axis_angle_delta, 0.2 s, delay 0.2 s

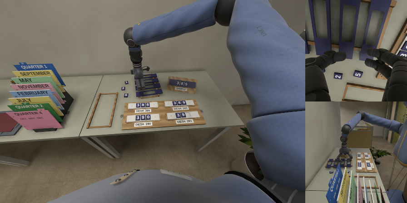R 753 108 60, -2 0 -100, -96 -27 2, 47, tips 0 -36 158, 15 34 160, -15 34 160. Base. Head 1 50. Camera 135 -2 605, 64 1 -77, 1 -100 0

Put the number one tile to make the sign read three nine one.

position: 6.4 8.0 -1.2; rotation: 0.19 -0.26 0.95 2.2; thumb: 0.0 -0.1 0.0; index: 0.0 0.1 0.0; middle: 0.0 0.0 0.0
base: 0.0 0.0 0.0
